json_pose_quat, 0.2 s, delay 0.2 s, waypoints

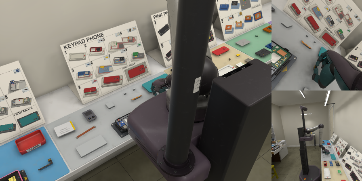R 438 -182 12, 2 0 -100, 100 4 2, 1, tips 18 34 107, 19 56 109, 6 44 64, -10 41 57, -22 41 52. Base. Camera -321 424 904, 64 -40 -66, -55 -84 -2
{"arm": {"position": [0.438, -0.182, 0.012], "rotation": [0.007, 0.693, 0.720, 0.008], "gripper": 0.001, "thumb": [0.018, 0.034, 0.107], "index": [0.019, 0.056, 0.109], "middle": [0.006, 0.044, 0.064], "ring": [-0.010, 0.041, 0.057], "little": [-0.022, 0.041, 0.052]}, "base": [0.000, 0.000, 0.000]}

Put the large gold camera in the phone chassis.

{"arm": {"position": [0.407, -0.138, 0.042], "rotation": [0.008, 0.696, 0.717, 0.008], "gripper": 0.000, "thumb": [0.019, 0.040, 0.103], "index": [0.020, 0.050, 0.106], "middle": [0.006, 0.045, 0.064], "ring": [-0.010, 0.043, 0.056], "little": [-0.022, 0.042, 0.051]}}
